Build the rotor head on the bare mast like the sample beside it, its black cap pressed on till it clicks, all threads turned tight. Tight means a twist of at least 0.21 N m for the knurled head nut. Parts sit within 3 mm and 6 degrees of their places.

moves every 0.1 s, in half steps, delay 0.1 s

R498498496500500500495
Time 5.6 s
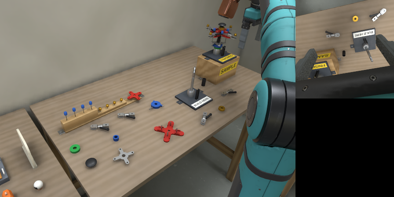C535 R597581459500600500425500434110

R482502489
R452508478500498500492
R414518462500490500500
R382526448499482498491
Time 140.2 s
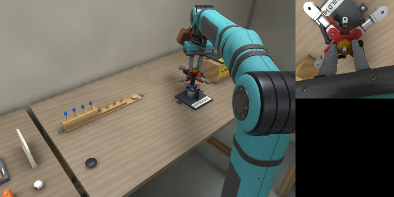C535 R554621479500600501400500501027

R502496495500646500500
R502498495500646500500
R500498496500646500500
R500498496500646500500
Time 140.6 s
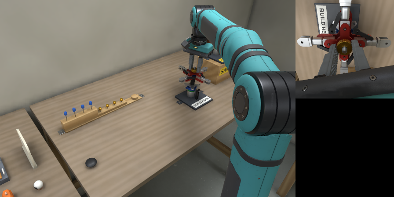C535 R554621479500600501432500574027

R500498496500646500500
R500498496500646500500
R500498496500646500500
R500498496500646500500
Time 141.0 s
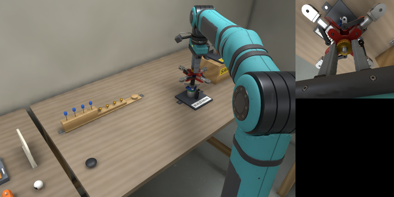C535 R554621479501600500507500600027

R500498496500646500500
R500498496500646500500
R500498496500646500500
R500498496500618500500
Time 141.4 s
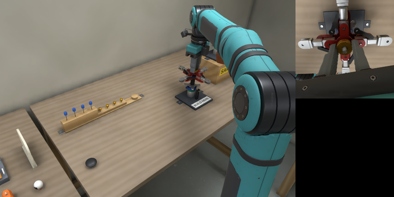C535 R554621479501600500578500563027

R501496497500574500500
hold
hold
hold
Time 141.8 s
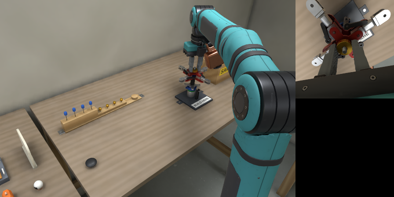C535 R554621479500600500597500526027

hold
R501496497500454500510
R501496497500408500508
R501498497500370500500
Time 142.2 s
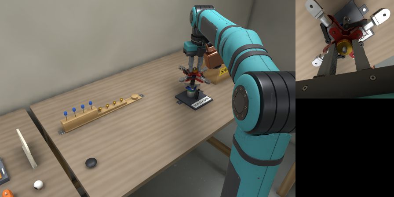C535 R554621479500600500594500535037

R498498496502358499500
R498498496502356499500
R498496496502354499500
R501496497500354500500
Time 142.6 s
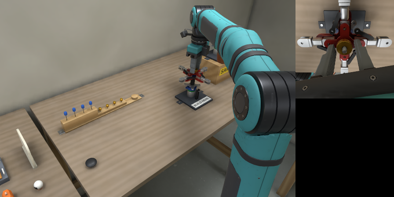C535 R554621479501600500542500591035

R501498497500354500500
R501498497500356500500
R499498498501356502500
R498496496501356502500
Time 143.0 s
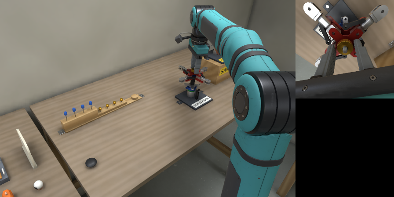C535 R554621479500600500463500593035

R499496498501354502500
R500496496502354499500
R501498497502354499500
R500498496502356499500
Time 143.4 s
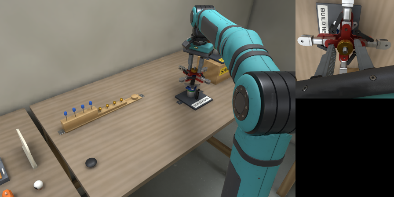C535 R554621479500600500407500537035

R499498498501356502500
R499496498501356502500
R499496498500354500500
R500496496500354500500
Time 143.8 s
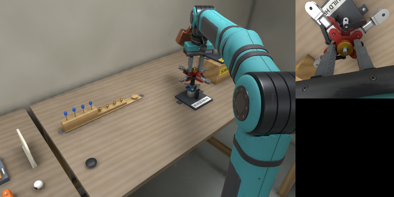C535 R554621479499600501409500459035

R500498496500354500500
R500498496498356501500
R501498497500356500500
R499498498500356500500
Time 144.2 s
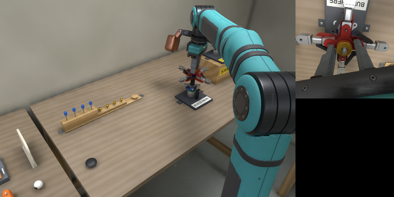C535 R554621479500600500468500405035

R499496498500354500500
R501496497500354500500
R501496497500354500500
R501498497500384500500
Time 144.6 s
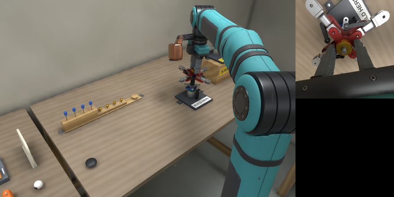C535 R554621479500600500547500412035

R499498498500426500500
R499498498
hold
hold
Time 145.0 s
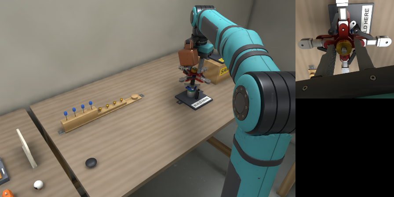C535 R554621479500600500579500439035

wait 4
R499496498
hold
hold
hold
R499498498500546500465
R499498498500590500500
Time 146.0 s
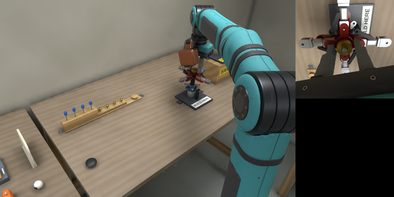C535 R554621479500600500579500438035

R499498498500630500500
R501498497500642500500
R501498497500644500500
R501498497500644500500
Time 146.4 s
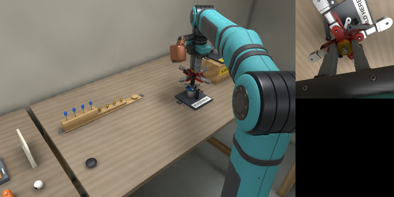C535 R554621479500600500523500403027

R501498497500646500500
R501498497500646500500
R501498497500646500500
R501498497500646500500
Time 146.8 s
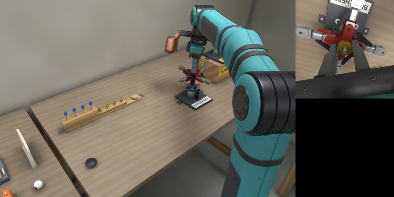C535 R554621479499600500445500416027

R501498497500646500500
R501498497500644500500
R501498497500644500500
R501498497500644500500
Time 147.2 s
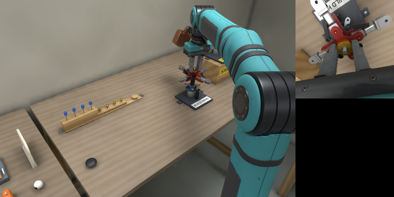C535 R554621479500600501402500482027

R501498497500646500500
R501498497500646500500
R501498497500646500500
R501498497500646500500
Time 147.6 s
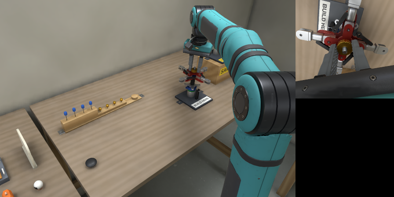C535 R554621479500600501419500559027

R501498497500646500500
R501498497500646500500
R501498497500644500500
R501498497500644500500
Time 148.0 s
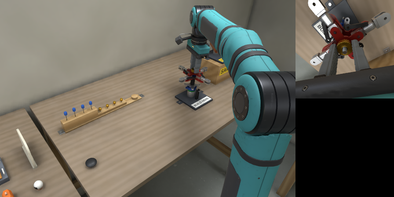C535 R554621479500600500488500599027

R501498497500644500500
R501498497500646500500
R501498497500646500500
R501498497500646500500
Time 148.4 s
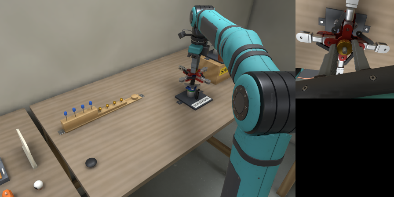C535 R554622479500600500563500577027

R501498497500616500500
R501498497500574500500
hold
hold
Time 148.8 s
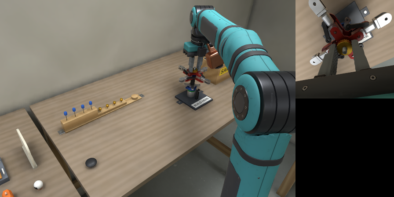C535 R554622479500600500596500527027

hold
hold
R501498497500454500510
R501496497500408500508
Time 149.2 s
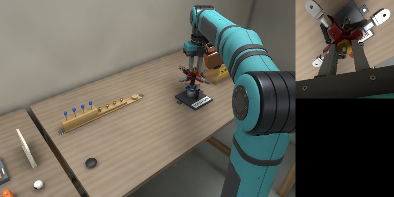C535 R554622479500600500596500528033

R501496497500370500500
R498496496502358499500
R498498496502356499500
R498498496502356499500
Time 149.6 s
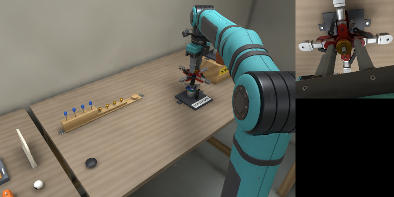C535 R554622479500600500552500586035

R499496498500356500500
R499496498500356500500
R501496497500356500500
R500498496502356499500
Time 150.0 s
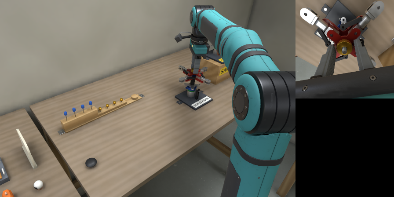C535 R554621479500600500474500597035

R500498496502356499500
R498498496503354501500
R499496498500354500500
R501496497500356500500
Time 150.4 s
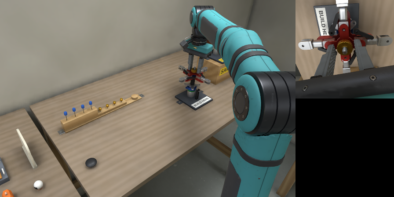C535 R554622479500600501412500547035

R501496497500356500500
R501498497501356502500
R498498496501356502500
R499498498500356500500
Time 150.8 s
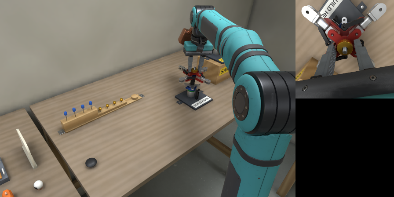C535 R554622479500600500405500469035

R498496496500356500500
R501496497500356500500
R501496497500356500500
R501498497500356500500
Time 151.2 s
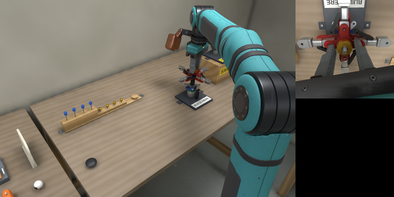C535 R554621479500600500456500410035

R501498497500354500500
R500498496498354501500
R501496497498356501500
R499496498500356500500
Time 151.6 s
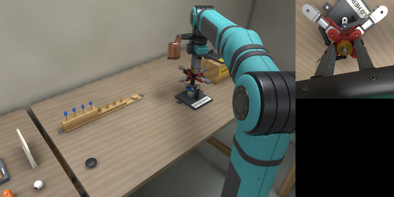C535 R554622479500600500535500406035

R499498498500384500500
R499498498500426500500
hold
hold
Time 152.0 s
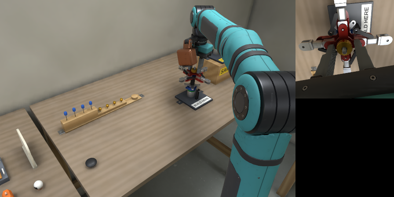C535 R554622479500600499577500436035

hold
hold
R500498496500548500465
R500498496500594500500
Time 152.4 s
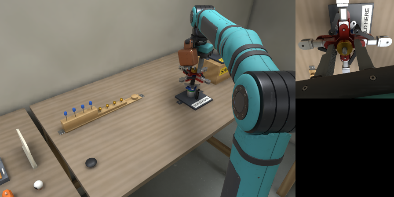C535 R554622479500600499575500434033

R500498496500632500500
R500498496500644500500
R500496496500648500500
R500496496500650500500
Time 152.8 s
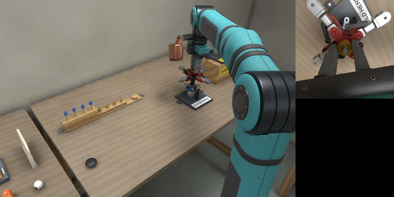C535 R554622479499600500510500400027

R499496498500650500500
R499496498500650500500
R499496498500648500500
R499496498500648500500
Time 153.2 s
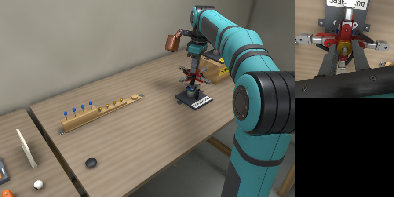C535 R554622479499600500432500426027

R501496497500648500500
R501496497500648500500
R501498497500650500500
R501498497500650500500
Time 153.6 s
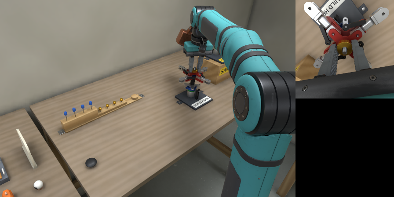C535 R554622479500600501400500500027

R501498497500650500500
R501498497500648500500
R501496497500648500500
R501496497500646500500
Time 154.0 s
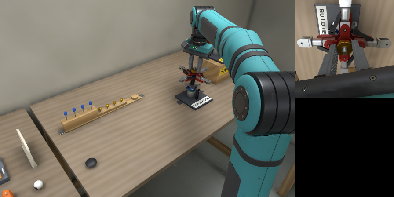C535 R554622479500600501433500574027

R501496497500636500500
R501496497500618500500
R501496497500580500500
hold
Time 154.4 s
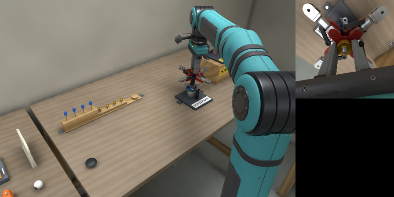C535 R554622479500600500494500600027

hold
hold
hold
R501496497500536500500
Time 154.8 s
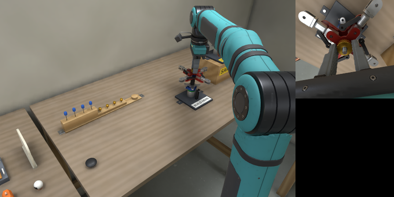C535 R554622479500600500501500600027

R501496497500572500500
R501496497500602500500
R499496498500604500500
R499498498500578500500
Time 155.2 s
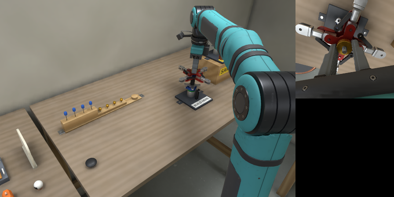C535 R554622479500600500543500590026

hold
hold
hold
hold
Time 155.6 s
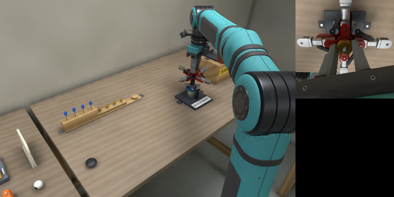C535 R554622479500600500558500581026

hold
R499498498500538500500
R499498498500574500500
R499498498500604500500
R501496497500608500500
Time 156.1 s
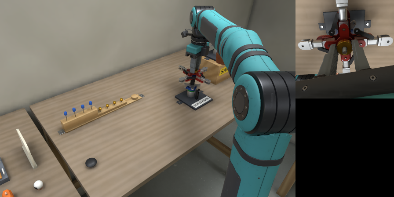C535 R554622479500600500575500567027

R501496497500578500500
R501496497500544500500
hold
hold
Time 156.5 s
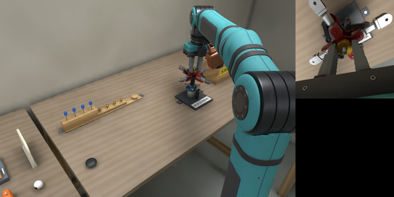C535 R554622479500600500595500532027

hold
hold
R501496497502504499510
hold
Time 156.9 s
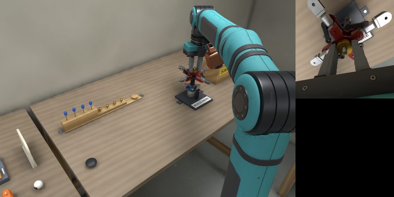C535 R554622479500600500595500531037

hold
R498498496
hold
hold
R501476497
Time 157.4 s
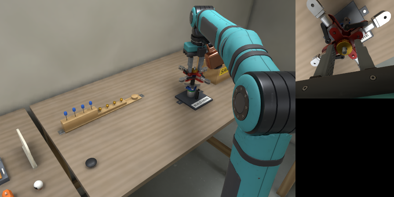C535 R554622479500600500596499530037

R496456495
R477442488500498500500
R450446477500496500500
R408460463500486500500
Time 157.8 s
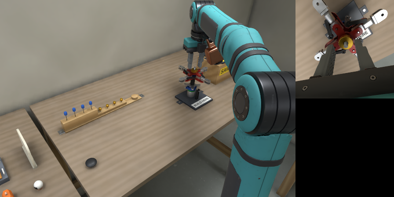C535 R551615478501600500595499530037

R376476449500476500500
R350490441500462500500
R339498437500450500497
R337502436500442500500
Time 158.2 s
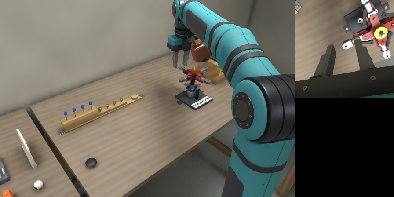C535 R530612470501600500589499546034

R337504436499440503500
R338508435499438503500
R338510435499438503500
R337510436499438503500
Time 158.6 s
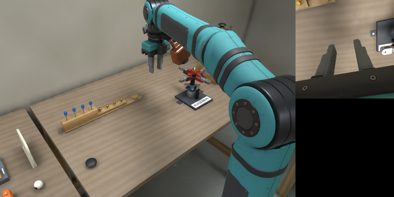C535 R504613460501600500568499573034

R336508434499438503500
R337510436499438503500
R337510436501438502500
R337516436501442502500
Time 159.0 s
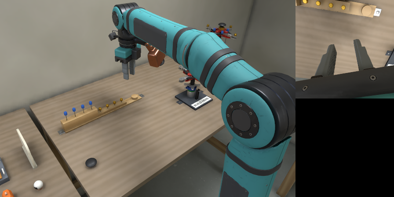C535 R477615450501600500540499592034

R339522437500446500500
R350530441498456501500
R368538448498468501500
R404548463499482503500
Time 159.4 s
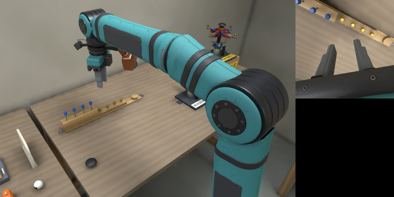C535 R453619441501600500514500599034

R438550475
R470538487499496503500
hold
hold
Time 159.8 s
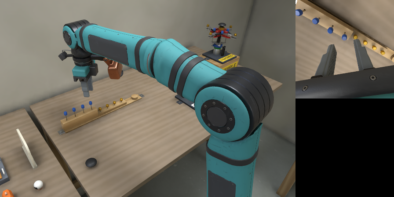C535 R445626438500600500510500599034

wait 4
R503498501
hold
hold
hold
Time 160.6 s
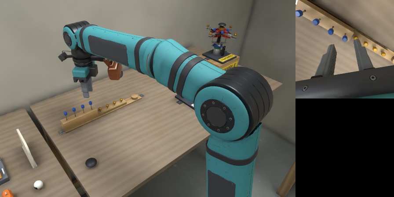C535 R445627438500600500510500599034

hold
R505520498
R507542497
R507554497
R505550498
